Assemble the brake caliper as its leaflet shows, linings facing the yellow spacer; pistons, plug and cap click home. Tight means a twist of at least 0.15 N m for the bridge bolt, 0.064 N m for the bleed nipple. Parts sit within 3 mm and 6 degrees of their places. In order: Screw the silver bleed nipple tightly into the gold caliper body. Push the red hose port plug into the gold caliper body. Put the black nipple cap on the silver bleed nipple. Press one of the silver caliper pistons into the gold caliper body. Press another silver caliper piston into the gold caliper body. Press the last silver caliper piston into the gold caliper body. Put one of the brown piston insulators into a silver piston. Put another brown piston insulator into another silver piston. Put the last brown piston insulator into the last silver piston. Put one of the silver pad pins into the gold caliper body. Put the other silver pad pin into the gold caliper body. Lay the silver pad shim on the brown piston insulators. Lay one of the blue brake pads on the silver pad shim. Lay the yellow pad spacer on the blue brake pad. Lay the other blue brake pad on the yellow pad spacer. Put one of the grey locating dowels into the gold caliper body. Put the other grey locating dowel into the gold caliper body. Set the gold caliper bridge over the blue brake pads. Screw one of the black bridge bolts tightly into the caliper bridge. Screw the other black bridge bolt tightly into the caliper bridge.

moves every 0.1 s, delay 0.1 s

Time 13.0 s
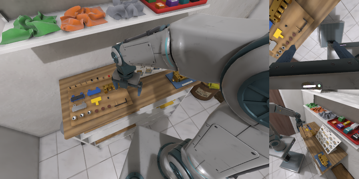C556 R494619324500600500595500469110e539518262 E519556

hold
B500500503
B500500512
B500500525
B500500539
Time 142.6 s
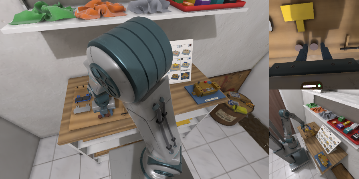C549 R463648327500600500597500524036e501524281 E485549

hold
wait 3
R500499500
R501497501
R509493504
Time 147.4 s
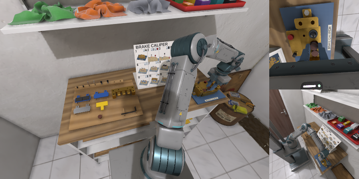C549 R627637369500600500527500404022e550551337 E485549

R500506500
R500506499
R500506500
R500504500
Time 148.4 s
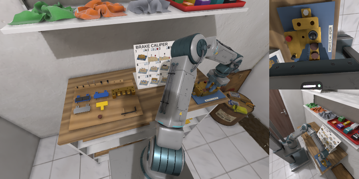C549 R627640369500600500526500404033e550552338 E485549

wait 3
R500495500
R498491500
R489485498
R477483496500498500507e478485491
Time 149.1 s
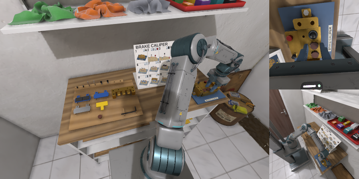C549 R627638369500600500527500404033e550551337 E485549

R461485493500492500500
R450491491499486500500
R446496489500483500500
R445498489500482500500
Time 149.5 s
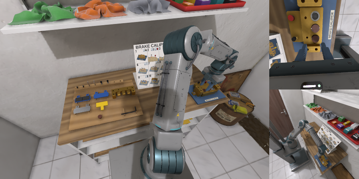C549 R610633366501600500539500408040e535539328 E485549

R445499489500482500500
R445500489499482500500
R445501489499482501500e478482466
R445501489499482501500e481483465
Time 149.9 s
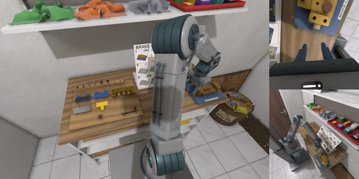C549 R590633362501600500559500419040e527532317 E485549

R445501488500483500500e487484462
R446501488500483500500
R446501488500482501500
R445501488499482501500
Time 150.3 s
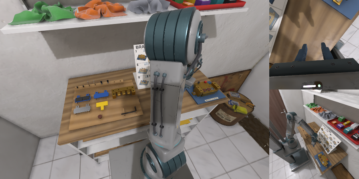C549 R564633357501600500579499439040e521524297 E485549

R445502487500482500500
R445502487500482500500
R445502487500482501500
R446501487499483501500
